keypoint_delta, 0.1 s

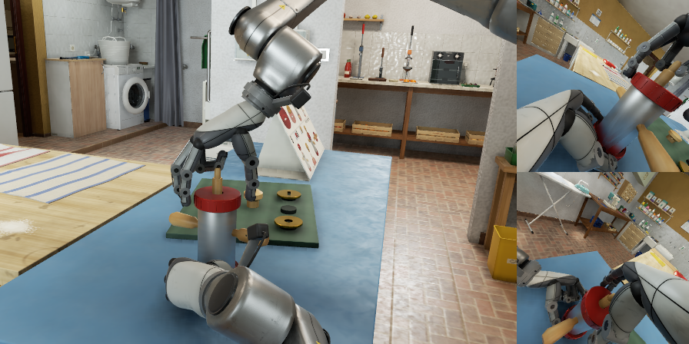R -52 232 677, 0 100 0, -99 1 -17, 85, tips 10 1 134, 26 101 136, 7 102 136, -11 44 71. L -59 355 660, 22 39 90, 97 -4 -22, 45, tips 12 -8 134, 17 -90 136, 7 -48 67, -11 -47 60. Base. Camera 381, 1 27 96, 100 -4 0

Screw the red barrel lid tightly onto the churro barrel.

R500500500491500498509500502t501505500i500496500m500495500r500500499 L500500500485501504514500497t502476498i501522497m500500500r500501500 B500500500
